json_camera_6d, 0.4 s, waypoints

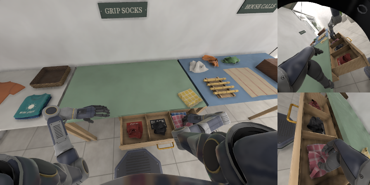R 405 262 751, 5 63 78, -90 -31 31, 40, tips 15 19 124, 21 74 125, 4 75 125, -12 75 122, -27 77 109. L -248 167 597, 41 47 78, -88 43 20, 96, tips 15 18 120, 21 -108 123, 4 -112 122, -12 -113 118, -28 -110 98. Base. Camera 1492, 0 -61 -79
{"right": {"position": [0.405, 0.262, 0.751], "rotation": [-0.438, 0.711, -0.550, -0.898, -0.313, 0.311], "gripper": 0.040, "thumb": [0.015, 0.019, 0.124], "index": [0.021, 0.074, 0.125], "middle": [0.004, 0.075, 0.125], "ring": [-0.012, 0.075, 0.122], "little": [-0.027, 0.077, 0.109]}, "left": {"position": [-0.248, 0.167, 0.597], "rotation": [0.243, 0.768, -0.593, -0.881, 0.431, 0.197], "gripper": 0.096, "thumb": [0.015, 0.018, 0.120], "index": [0.021, -0.108, 0.123], "middle": [0.004, -0.112, 0.122], "ring": [-0.012, -0.113, 0.118], "little": [-0.028, -0.110, 0.098]}, "base": [0.000, 0.000, 0.000]}

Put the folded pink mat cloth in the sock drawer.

{"right": {"position": [0.379, 0.277, 0.756], "rotation": [-0.246, 0.763, -0.597, -0.967, -0.151, 0.205], "gripper": 0.041, "thumb": [0.015, 0.019, 0.124], "index": [0.021, 0.074, 0.126], "middle": [0.004, 0.075, 0.125], "ring": [-0.012, 0.075, 0.122], "little": [-0.027, 0.077, 0.109]}, "left": {"position": [-0.248, 0.167, 0.597], "rotation": [0.243, 0.767, -0.593, -0.880, 0.431, 0.197], "gripper": 0.096, "thumb": [0.015, 0.019, 0.119], "index": [0.021, -0.112, 0.120], "middle": [0.004, -0.112, 0.122], "ring": [-0.012, -0.113, 0.119], "little": [-0.028, -0.110, 0.098]}, "base": [0.000, 0.000, 0.000]}
